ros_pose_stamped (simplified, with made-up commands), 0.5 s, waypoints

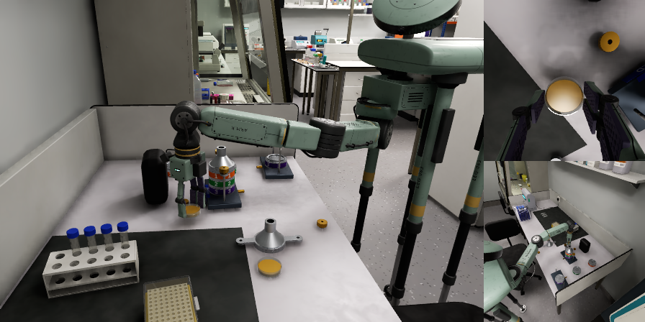R 876 155 853, 0 0 -100, -71 -71 0, 54. Base. Camera 957 965 1312, -25 -89 -38, -97 26 1
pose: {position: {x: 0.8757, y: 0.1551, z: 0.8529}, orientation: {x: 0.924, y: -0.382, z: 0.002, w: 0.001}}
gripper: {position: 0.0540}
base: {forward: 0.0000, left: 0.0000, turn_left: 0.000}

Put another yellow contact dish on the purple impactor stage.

pose: {position: {x: 0.8610, y: 0.1429, z: 0.9938}, orientation: {x: 0.924, y: -0.381, z: 0.001, w: 0.001}}
gripper: {position: 0.0508}
base: {forward: -0.0001, left: -0.0001, turn_left: 0.000}
